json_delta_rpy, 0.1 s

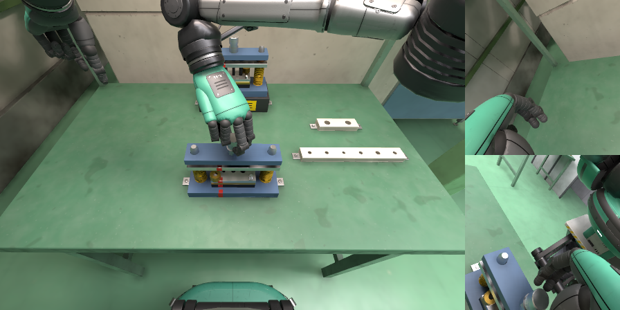R 407 -2 176, 0 -3 -100, -87 -49 1, 32, tips 15 23 124, 24 70 126, 6 71 125, -10 40 66, -21 39 59. L 522 284 260, -1 1 -100, -71 -71 0, 62, tips 15 -8 124, 23 -85 125, 6 -86 126, -10 -40 66, -21 -39 60. Base. Head 0 44. Camera 137 0 464, 62 0 -78, 0 -100 0

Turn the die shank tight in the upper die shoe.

{"right": {"grip": 0.32, "thumb": {"thumb_x": 0.2, "thumb_y": 2.2, "thumb_z": 0.0}, "index": {"index_x": 0.0, "index_y": -1.9, "index_z": 0.0}, "middle": {"middle_x": 0.0, "middle_y": -1.4, "middle_z": 0.0}}}
